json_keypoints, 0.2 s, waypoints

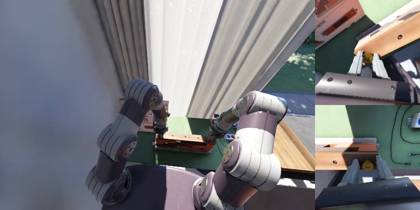R 399 -326 185, 0 0 -100, 20 -98 0, 44. L 384 33 187, 0 0 -100, -65 -76 0, 27. Base. Camera 22 9 891, 66 8 -74, 12 -99 0
{"right": {"points": [398.9, -325.7, 305.4, 392.4, -294.0, 185.5, 405.3, -357.0, 185.3]}, "left": {"points": [383.7, 33.2, 307.0, 368.9, 15.5, 186.9, 399.3, 51.0, 187.0]}, "base": [0.0, 0.0, 0.000]}

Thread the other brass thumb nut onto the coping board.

{"right": {"points": [399.3, -326.2, 323.7, 390.5, -295.0, 203.8, 407.9, -356.9, 203.6]}, "left": {"points": [382.9, 32.6, 306.2, 376.6, 25.0, 186.2, 389.7, 40.2, 186.2]}, "base": [0.1, -0.1, 0.000]}
